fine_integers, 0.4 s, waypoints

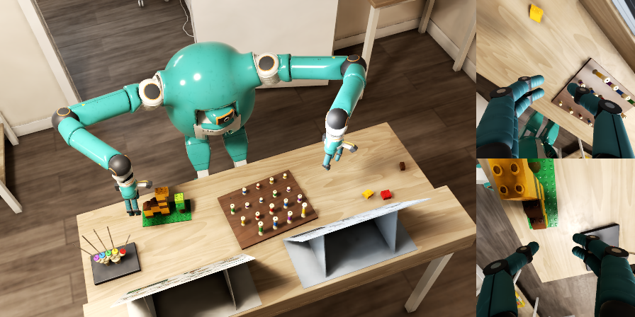R 432 -368 914, 0 -1 -100, 99 -15 1, 52, tips 0 -35 145, 12 34 146, -12 34 146. L 480 359 961, 0 1 -100, 69 -72 -1, 36, tips 0 27 145, 12 -26 146, -12 -26 146. Base. Camera 1435 -135 2362, -60 10 -79, 23 97 -6
43171,-36838,91357,23757,20436,-14,5201,0,-3503,14528,1152,3415,14618,-1152,3401,14622,48029,35856,96098,-29056,-11627,-74,3564,0,2700,14546,1151,-2575,14639,-1151,-2574,14639,0,0,0

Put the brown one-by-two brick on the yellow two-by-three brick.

43076,-36933,91364,23761,20439,10,5248,0,-3557,14536,1151,3425,14611,-1151,3410,14615,47953,35757,96176,-29046,-11625,-93,3619,0,2730,14553,1152,-2610,14647,-1151,-2608,14647,659,2068,-18
